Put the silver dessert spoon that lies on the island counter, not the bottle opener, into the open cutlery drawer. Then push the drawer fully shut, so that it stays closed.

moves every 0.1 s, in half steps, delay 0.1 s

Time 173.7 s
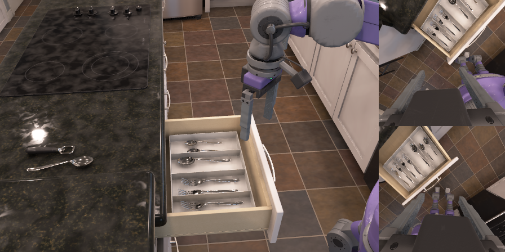C541 R554625476500600500566500575080e653580453 L530626399500600500566500575080e630577379

hold
R498492501e500492500 L498492501
R498476501e501476502 L497478503e501480502
R497464503e503458503 L497466503e501466504
R497468503500500500500e507452502 L497468503500500500500e503464503
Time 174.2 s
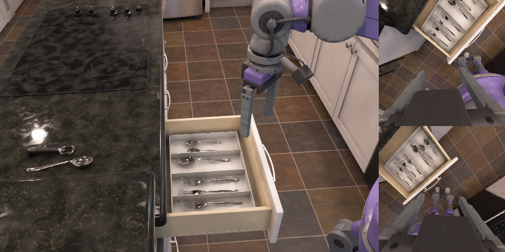C541 R554621476500600500566500575080e653578453 L530622399500600500566500575080e630575380

R500484500e509464501 L500482500e505474502
R505500496 L505498496
hold
hold
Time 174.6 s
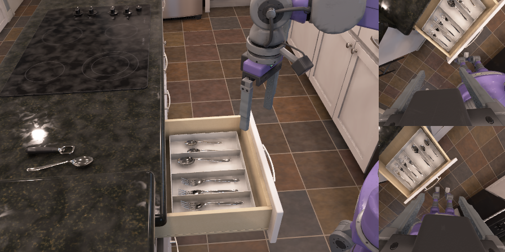C541 R554619476500600500566500575080e654571453 L530619400500600500566500575080e631569380

hold
hold
L475508507500500500460
L453518511501498502460
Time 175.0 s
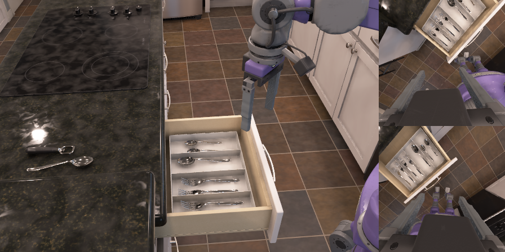C541 R554618476500600500566500575080e654571453 L530619399500600500566500575080e631570380

L429530515504492505460
L411536519507486508463
L402538523509480512500
L398538524510476516500
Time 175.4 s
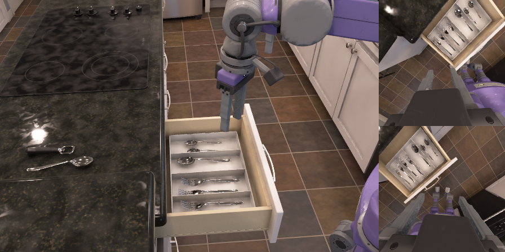C541 R555618476500600500566500575080e654571453 L514626403496600503560500580031e620569382

L398540524510476516500
L398540524512476515500
L396540525512476515500
L396538523512476517500
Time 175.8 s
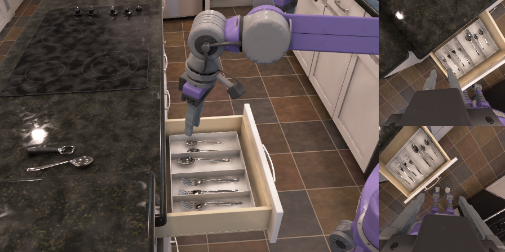C541 R555618476500600500566500575080e654571453 L492634408484598509545499589024e606569385

L397538522511476517500
L399538522510476516500
L397538522512476515500
L396538523512476517500
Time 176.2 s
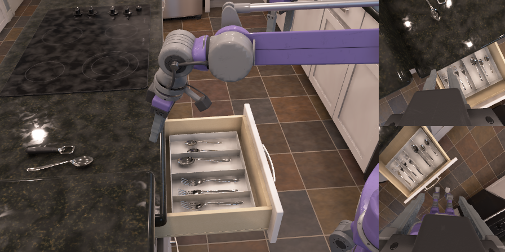C541 R555618476500600500566500575080e654571453 L470643413472595513529496596024e592572387

L397538522511476517500
L399538522510476516500
L399538522512476515500
L397540522512476515500
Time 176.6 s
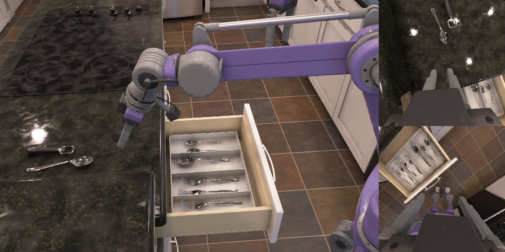C541 R555618476500600500566500575080e654571453 L448651418459590514512490599024e577579390

L397540522510476516500
L399540520510476516500
L401544519511476517500
L405548520510476516500
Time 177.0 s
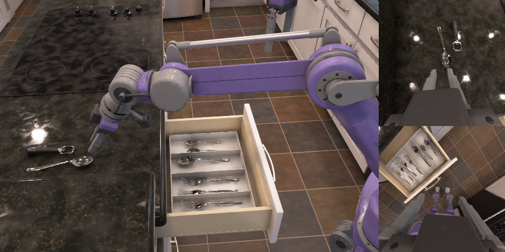C541 R555618476500600500566500575080e654571453 L426660422447584513496483598024e562589393

L415550518509482512500
L429550515505488509500
L454544508504494505500
L476532504
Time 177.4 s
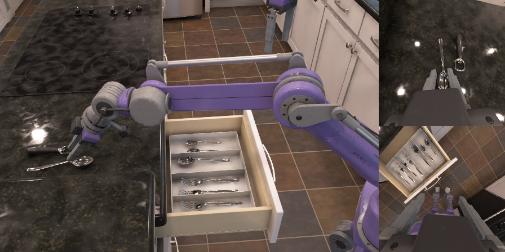C541 R554618476500600500566500575080e654571453 L409671426440579510486477596024e549604396

L492516501501498502500
hold
hold
hold
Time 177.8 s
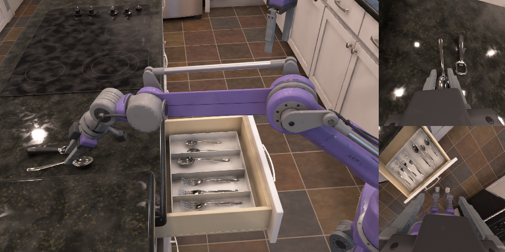C541 R555618476500600500566500575080e654571453 L408674426439579510485476596024e546608397

L489514500
L477528502
L475530503
L480524503
L486516503
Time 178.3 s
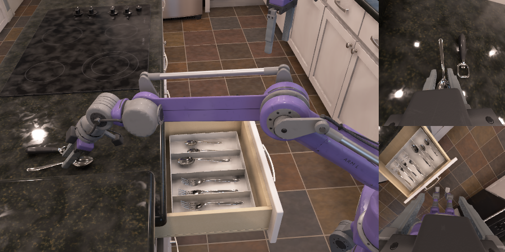C541 R554618476500600500566500575080e654571453 L404678426439579510485476596024e543614397

L490512502
hold
L498502501500498500500
hold
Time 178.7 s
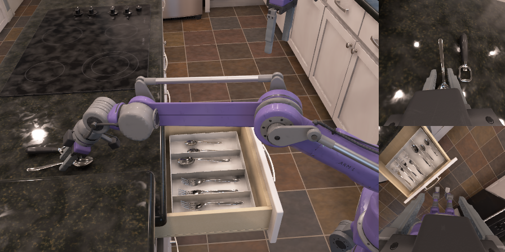C541 R555618476500600500566500575080e654571453 L402681427439579510485476596024e541618398

hold
L500500500500500500475
hold
hold
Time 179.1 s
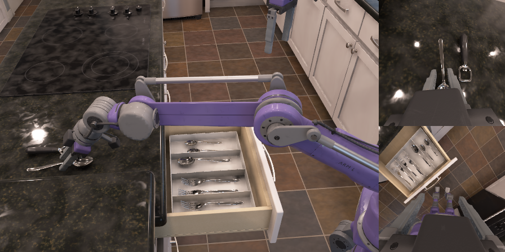C541 R555618476500600500566500575080e654571453 L402681427439579510484476596024e541618398

hold
hold
hold
hold
hold
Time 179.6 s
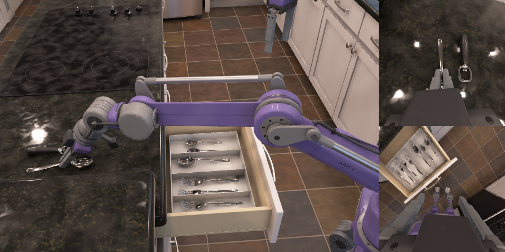C541 R555618476500600500566500575080e654571453 L402681427439579510484476596005e541618398

R504522492501496502460 L512486498
R507546485499490504460 L527470499
R511558479499480509460 L553456500
R510560480501472515460 L574450505
R510560480500466517465 L595456515
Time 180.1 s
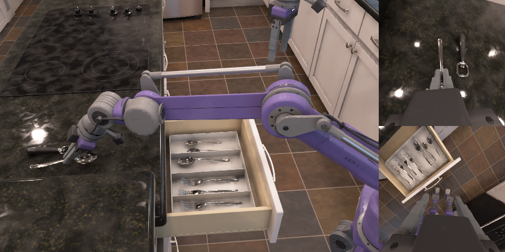C541 R556626473497600500560502580053e659570452 L407676427439579510484476596005e546609397

R507560478500466517500 L604470524
R507560478500466517500 L609486531
R507560478500464517500 L610496533
R507558478500464517500 L610500535
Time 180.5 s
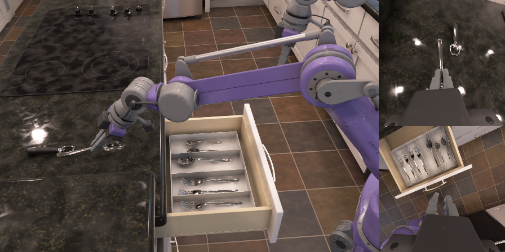C541 R557639469484599498538508592018e669569450 L429669431438578510484476596005e562590397

R507558478500466517500 L611500536499502496500
R507558478500466517500 L611500536497502492500
R507560478500466517500 L610502535498502490500
R506560481500466517500 L610502535498504488500
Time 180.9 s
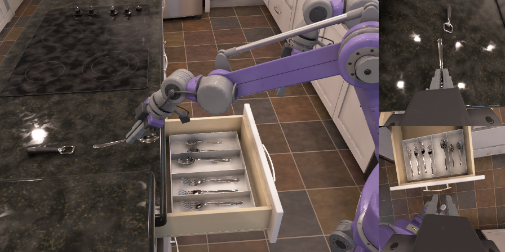C541 R559652464473596492511511599018e675569449 L453669438440580509485477596005e578580397

R506560481500466517500 L613502536496504489500
R505558479502464516500 L613502536496502489500
R505558479502464516500 L613502536498502488500
R504560482500466517500 L611502536498504488500
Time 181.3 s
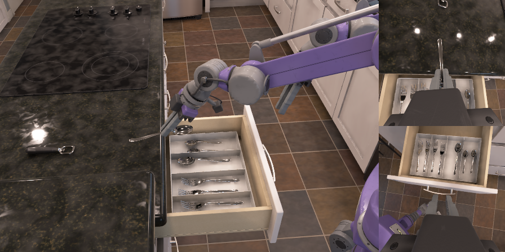C541 R560665460464592485484510598018e675569448 L477669446446584509485481597005e591574395

R504560482500466517500 L610506535498504488500
R504560482500466517500 L604516535498504488500
R503562484500466517500 L595524534498502490500
R501566485501464515500 L567536527497502492500
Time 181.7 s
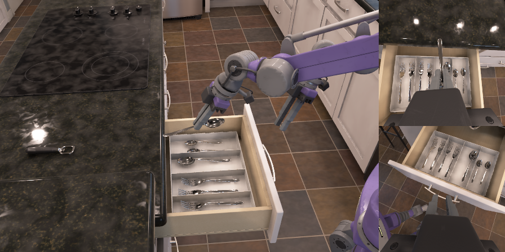C541 R561678456457587475459506591018e669569450 L500671453454588508486483598005e601571391

R498572484501466515500 L536548517497502492500
R495582487500478511500 L501564508499502492500
R494584489499488504500 L480576503498502490500
R494568494 L472588499497502492500
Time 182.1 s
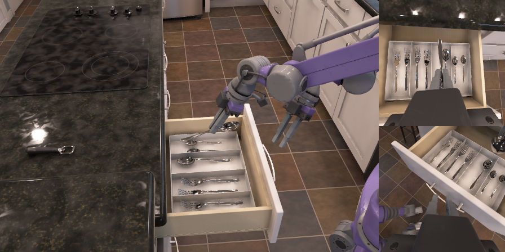C541 R561694452455582465440501580018e652572456 L509681457458591508486485598005e599572394

R495546498 L474590499497502492500
R499524498 L487570498
L495546498
L499522498
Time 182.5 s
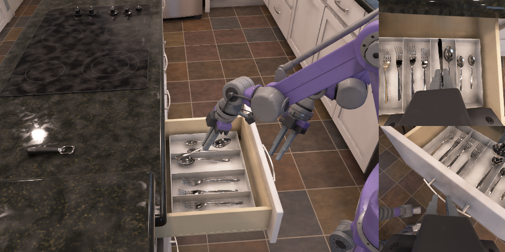C541 R559704452455582464438501578018e640577459 L504698457463593507487488598005e586578404

hold
L500500500
hold
L500504500
L499520503
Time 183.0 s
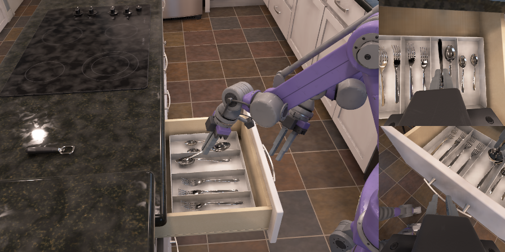C541 R560704451456582464438501578018e640577459 L504701457463593507487488598005e584579405

L499540504
L498560505
L498570505
L499560504
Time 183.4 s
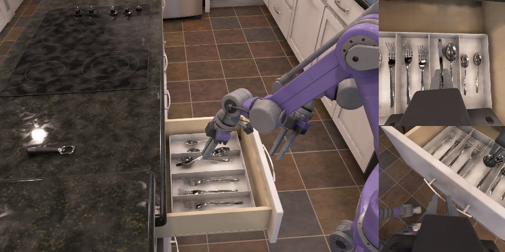C541 R560704451456582464438501578018e640577459 L504709458463593507487488598005e580583409

L501544502
L500530500
R500500500 L500520500
L500510500
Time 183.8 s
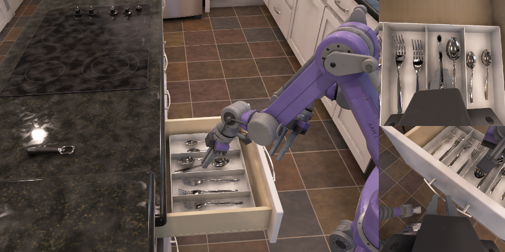C541 R560704451456582464438501578018e640577459 L504720458462592507487488598005e574589414

hold
hold
hold
L500500500500500500513
hold
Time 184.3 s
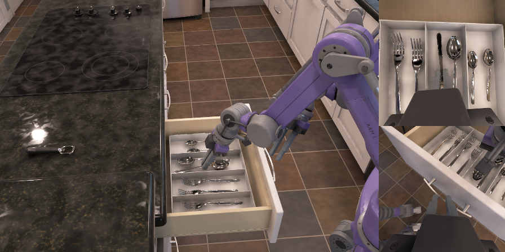C541 R560704451456582464438501578018e640577459 L504721458463593507487488598005e573590415

hold
hold
hold
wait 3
L500482500
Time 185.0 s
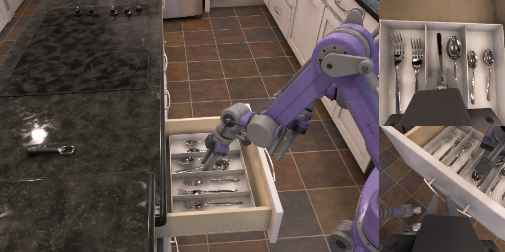C541 R560704451456582464438501578018e640577459 L504721458463593507487488598018e573590415

R498500501 L500462500
R483500500 L500442500
R470500498 L500426500
R470500498 L499410498
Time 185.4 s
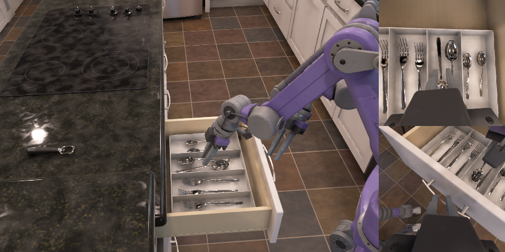C541 R557704451456582464438501578018e639578459 L504711458463593507487488598018e577585412

R478498497 L499398498
R482498498 L500392500
R478500497 L497392499
R463500498 L490396491
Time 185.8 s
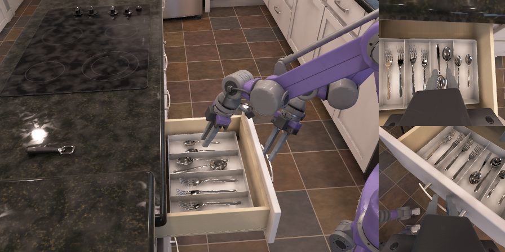C541 R553704451456582464438501578018e637579459 L504690458463593507487488598018e589576402

R445500496499502503500 L481400482
R420500495498508507500 L469412469
R400500494496516512500 L458428456
R385500495495520515500 L449450446
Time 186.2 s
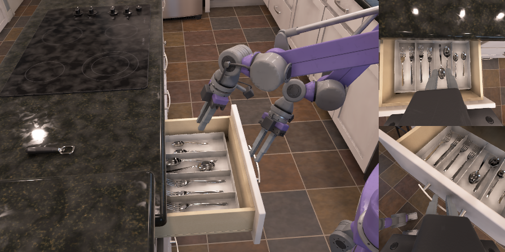C541 R540704450452581465441500581017e632581459 L499669453463593507487488598018e598572393

R378498497493522515500 L447470443500500500500
R376498498493524517500 L458486454
R376498498493526517500 L469494469
R376498498493526517500 L484498485
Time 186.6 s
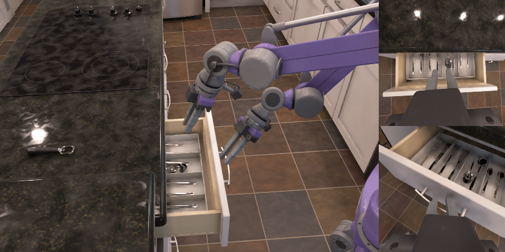C541 R515704449439573470455499589017e621588459 L490663442463593507487487598018e598571391

R377498500493524517500
R380498499493524515500
R389498500493522515500
R406498500495514510500 L500502500
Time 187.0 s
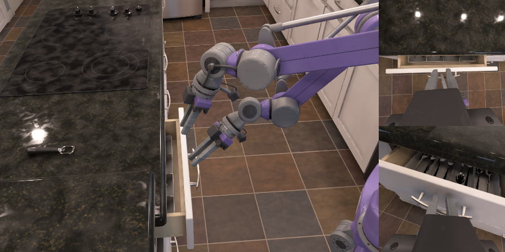C541 R490704448427565478471499596017e611598456 L488663441463593507487488598018e597571391

R427500499498506505500
R448500498
R463502498501502502500
R470500498
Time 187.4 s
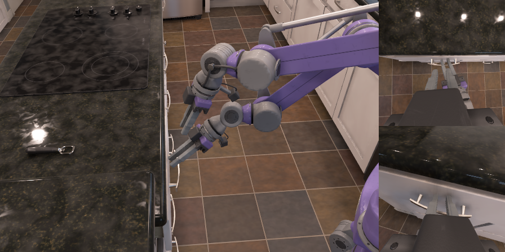C541 R476704448424562480475500597018e604606455 L488663441463593507487488598018e597571391

R475500496
R487500498
R496500499
hold
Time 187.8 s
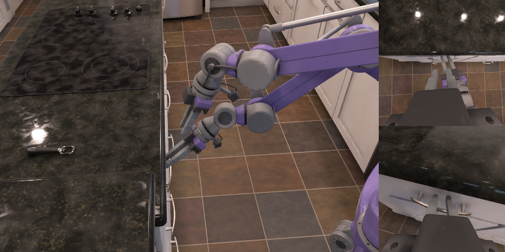C541 R472704447423561481476500597018e602609454 L488663441463593507487488598018e597571391

hold
R520500501500500500540 L500500500500500500540
R541496502500500500540 L500500500500500500540
R563486505500500500540 L501500502500500500540
R572476506500500500540 L500500500500500500540
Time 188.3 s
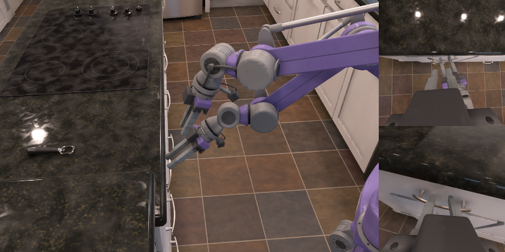C541 R476704448423561481476500597036e604607455 L488663441463593507487488598026e597571391

R570470505500500500529 L500500500500500500539
R561468504
R546474503
R529482502
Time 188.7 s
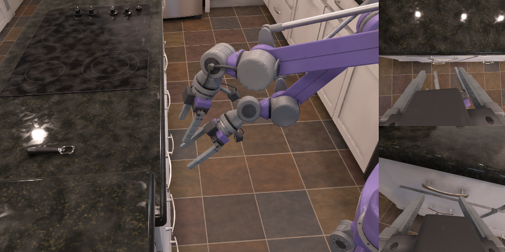C541 R490698448423561481476500597080e612596455 L488664441463593507487488598080e597571391

R513490502
hold
R500500500
hold
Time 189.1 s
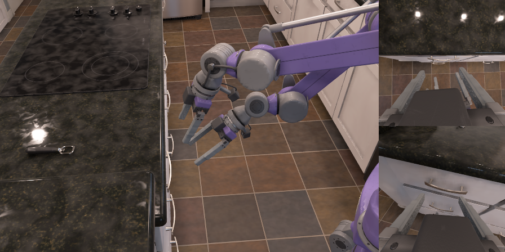C541 R494695449423561481476500597080e616593455 L488664441463593507487488598079e597571391

hold
hold
hold
hold
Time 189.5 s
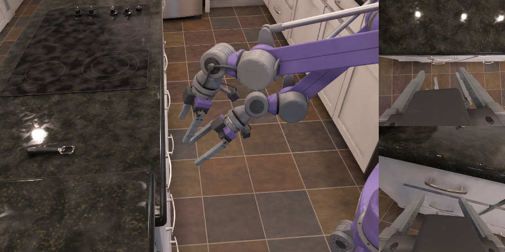C541 R494695449423561481476500597080e616593455 L488663441463593507487488598079e597571391

hold
hold
hold
hold
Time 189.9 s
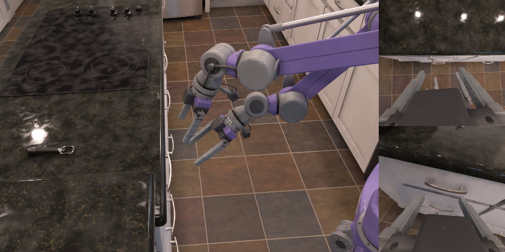C541 R494695449423561481476500597080e616593455 L488664441463593507487488598079e597571391

done
